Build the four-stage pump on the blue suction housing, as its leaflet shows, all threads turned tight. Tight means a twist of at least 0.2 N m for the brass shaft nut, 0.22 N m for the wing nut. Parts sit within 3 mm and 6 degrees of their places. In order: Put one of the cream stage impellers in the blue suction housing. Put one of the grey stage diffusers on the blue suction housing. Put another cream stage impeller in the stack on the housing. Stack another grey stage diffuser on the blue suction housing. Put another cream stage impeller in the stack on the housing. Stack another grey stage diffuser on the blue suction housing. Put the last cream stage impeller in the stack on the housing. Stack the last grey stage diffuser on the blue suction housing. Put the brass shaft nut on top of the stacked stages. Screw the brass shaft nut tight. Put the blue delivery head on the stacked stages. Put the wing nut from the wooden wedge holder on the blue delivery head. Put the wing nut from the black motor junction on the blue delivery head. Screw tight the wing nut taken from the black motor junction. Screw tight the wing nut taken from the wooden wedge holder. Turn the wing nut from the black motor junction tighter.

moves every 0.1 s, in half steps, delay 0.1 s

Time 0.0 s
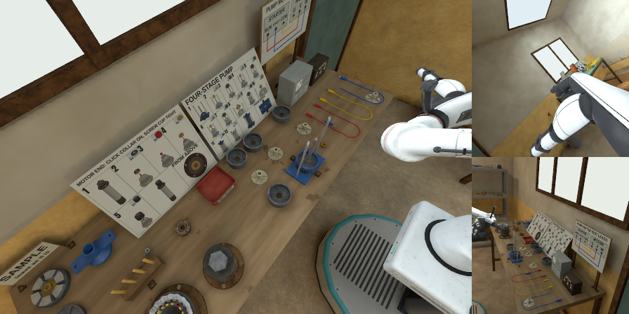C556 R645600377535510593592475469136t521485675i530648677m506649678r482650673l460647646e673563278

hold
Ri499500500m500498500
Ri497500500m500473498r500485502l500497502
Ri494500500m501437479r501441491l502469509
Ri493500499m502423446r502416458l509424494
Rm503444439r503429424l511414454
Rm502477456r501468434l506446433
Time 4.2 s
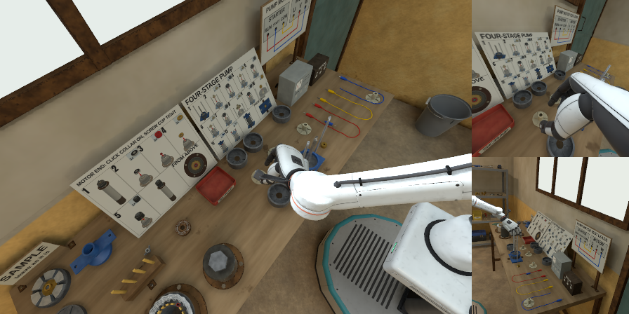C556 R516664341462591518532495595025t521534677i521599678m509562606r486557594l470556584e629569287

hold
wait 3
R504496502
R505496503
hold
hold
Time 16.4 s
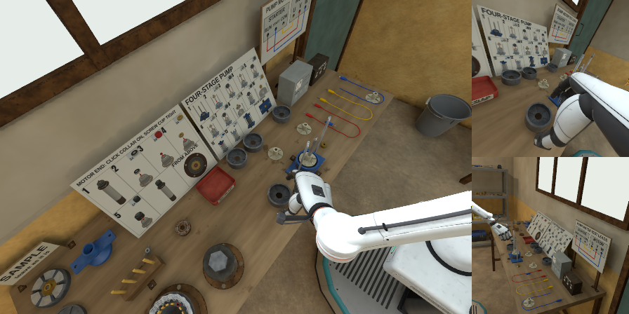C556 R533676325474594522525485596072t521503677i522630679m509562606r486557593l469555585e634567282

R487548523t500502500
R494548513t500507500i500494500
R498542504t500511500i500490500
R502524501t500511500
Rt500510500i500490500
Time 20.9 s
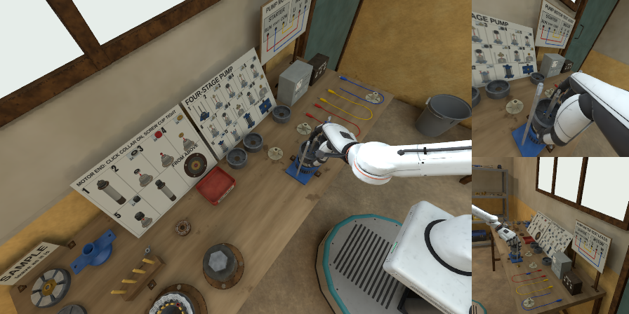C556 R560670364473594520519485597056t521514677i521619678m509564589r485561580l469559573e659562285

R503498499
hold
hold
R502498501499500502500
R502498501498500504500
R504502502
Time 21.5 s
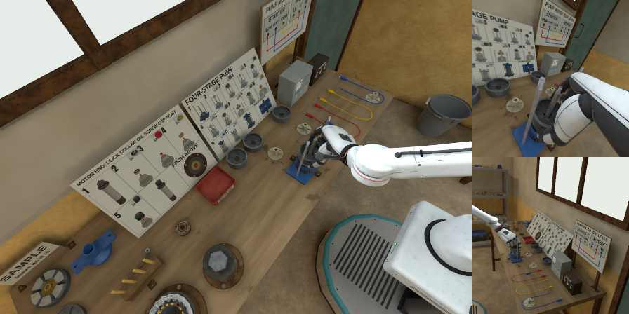C556 R560672364472594520519485597056t520514677i521619678m509564589r485561580l469559573e658563286

R504504502499500502500
R502508501
R503506499
R503506499
R503506499
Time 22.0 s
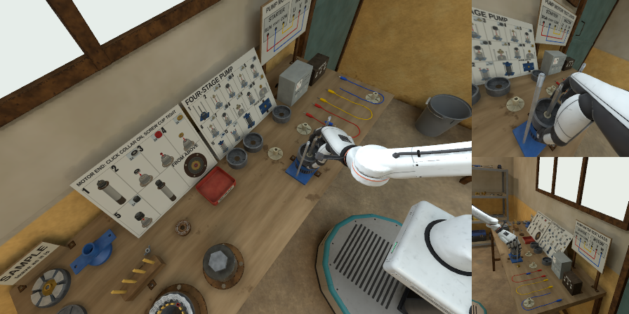C556 R560674364471594519520487597056t520514677i521619678m509564589r485561580l469559573e657563286

R500508500
R500508500
R503506499
R503506499
R503506499
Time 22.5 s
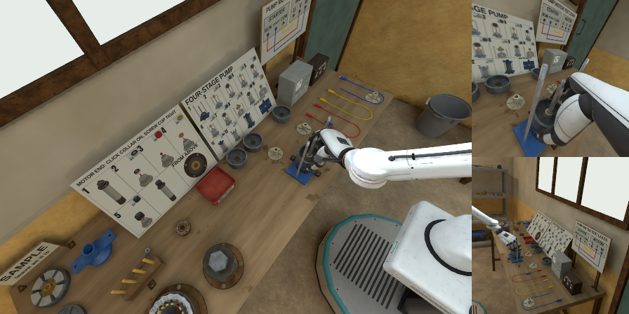C556 R560677364471594519519486597056t520514677i521619678m509564589r485561580l469559573e655563287

R502510501
R502510501
R503496499t504533495
R502496501
hold
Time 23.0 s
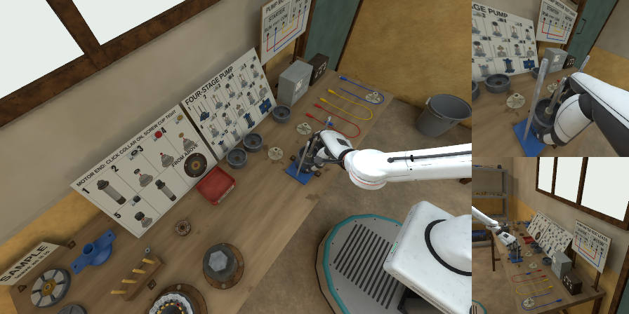C556 R560678364471594519519487597056t520514677i521619678m509564589r485561580l469559573e655563287

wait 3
R502494501t502529497i502473497
R502496501t501512500i501489500
R502494501t500499500i500501500
Rt500499500
R502492501t500499500i500502500
R503490499t500499500i500502500
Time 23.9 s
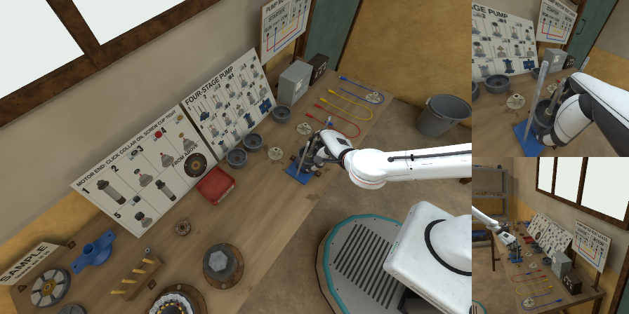C556 R560678364471594519519486597060t521511677i521621678m509564589r485561580l469559573e655563287

R503472499t500496500i500504500m500500501r500500501l500500501
R502450501t501494500i501506500m500499507r500498506l500500504
R502424501t501496500i501504500m500497510r500498505l501497507
R502406501t501499500i501501500m500498511r500498509l501498504
R503396499m500500508l501498506
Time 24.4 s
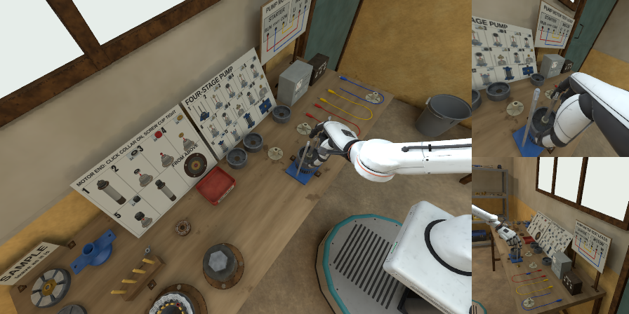C556 R560665364471594519520486597067t521506677i521627678m509561598r486559585l469557578e661562285

R505394503t500502500i500498500m500501506r500499508l501499506
R516400512t500508500i500493500
R533416529498498499500t500512500i500489500
R557454549497498501500t500511500i500489500
R574494563499498502500t500510500i500489500
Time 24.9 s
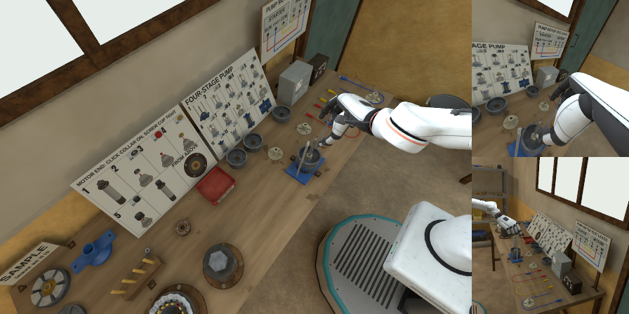C556 R565639368471594518518487597053t522515677i522617678m509562605r486557594l470556584e672563279

R579520568501498503500t500510500i500488500
R580526566501498503500t500509500i500488500
R583530568501498503500t500509500i500494500
R582530570501498503500t500508500i500494500
R581530567499498502500t500505499i500492499m500500499r500500499l501500499
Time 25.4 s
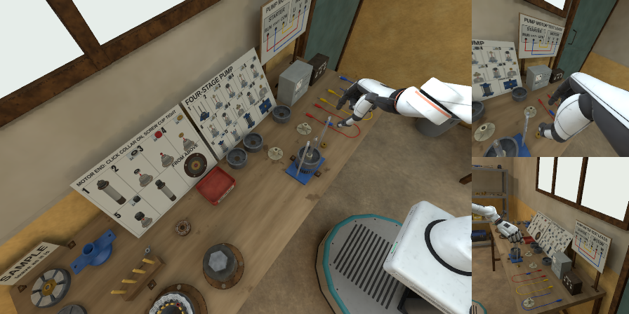C556 R586645386467593515515490598032t522529677i522603678m509562605r486557594l470556584e676564271

R581528567t500501500i500497500m500500501r500499500l501500500
R583530568502500501500t500502499i500497499m500500501
R583532568502500501500t501512498i501489498m500500498r500500497l500500498
R579528563501500503500t500501500i499501500m500500501r500501500l500500501
R571524560m500500501l500500501
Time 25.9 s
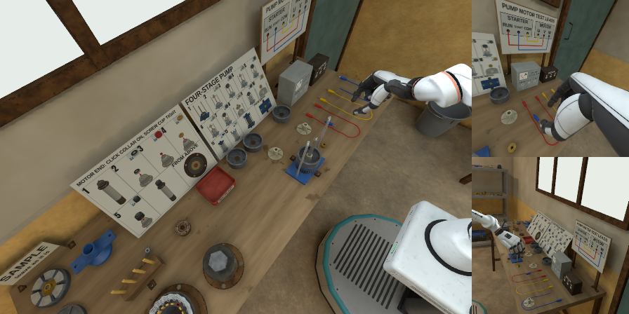C556 R606653403465593512513492599017t522539675i523592677m509562604r486557592l470556583e669563272

R570524557500500500500r500500502
R569526555
R571526555500500500500
R572528558
R573528561502498501500
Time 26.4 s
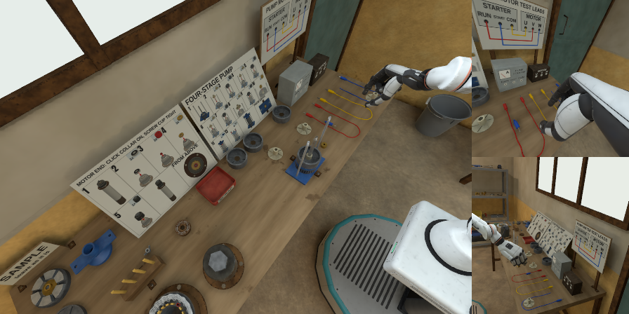C556 R624659419463592511511493599025t521534676i521599678m509562606r486557594l470556585e664562283

R577530562499498502500
R580530564499498502500
R579530563
R579528563502500501500
R579528566499498502500
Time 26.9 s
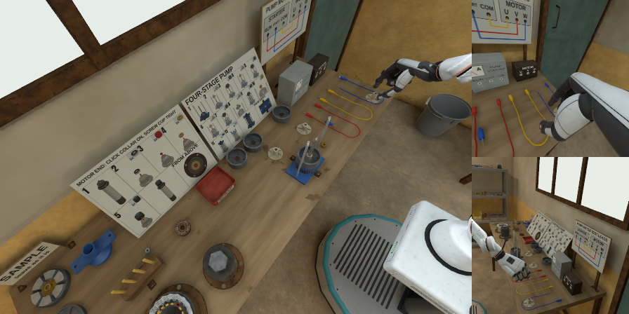C556 R645667436461591509508494599026t521534676i521599678m509562606r486557594l470556585e665564303

R578530565499498502500
R578530565
R573526561501500503500
R560520550
R545516536502500501500
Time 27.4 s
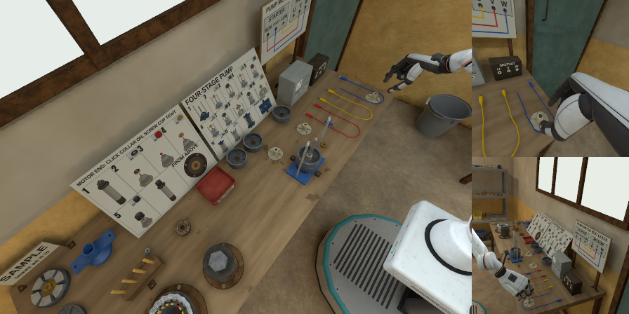C556 R666674454458590506506496600026t521534676i521599678m509562606r486557594l470556585e673573324

R523508517
hold
R498498499
hold
R496500498
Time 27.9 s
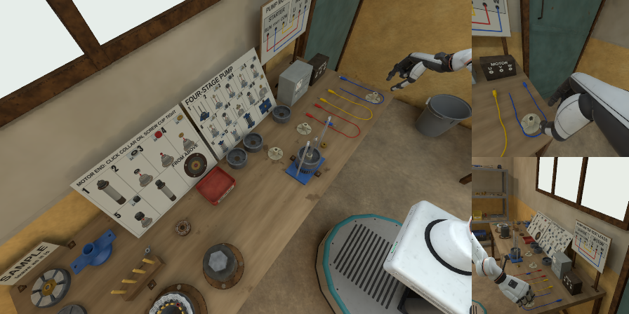C556 R670676457458590507506495600026t521534676i521599678m509562606r486557594l470556585e676576330

R485506495500506500500
R468514494500512500500
R455524492500516500500
R451532492501520498500
R461534493501516498500
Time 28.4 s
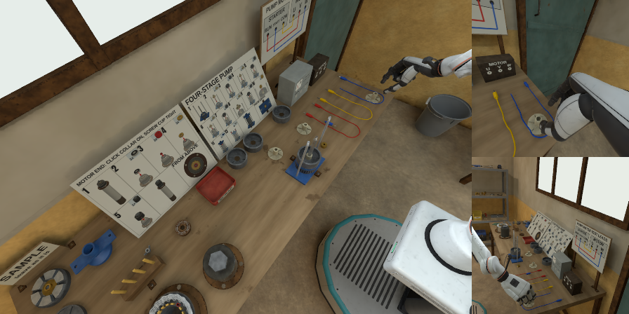C556 R663681457458590510515496599026t521534676i521599678m509562606r486557594l470556585e673575328

R474538494501510498500t500502500i500498500
R488538497t500508500i500492500
R495536496t500512500i501488500
R499520497t500511500i501488500
Rt500510500i501488500
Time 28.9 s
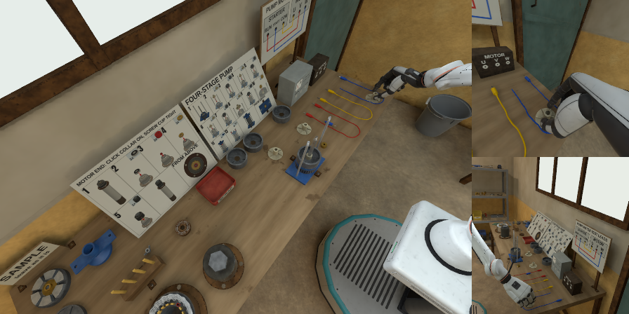C556 R659691456460591513522495597012t522543676i522590678m509562606r486557594l470556585e670576330

Rt500509500i500495500
Rt500501499i500497499m500500499r500500499
Rt501508497i502490496m500500496r500500496l501500497
Rt501515494i503482493m500499495l501500496
Rt502518494i503482493m500500495r500500496
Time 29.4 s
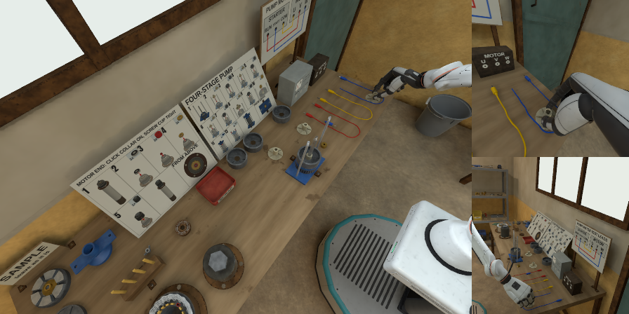C556 R659691456460591513522495597006t522546676i523584678m509562603r486557592l470556583e670576331

Rt502520494i503481494m500500495r500500496l501501496
Rm500500495r500500496
Rm500500496r500501496l501501497
Rm500500496r500501496l500501497
Rm500500496r500501496l500501497
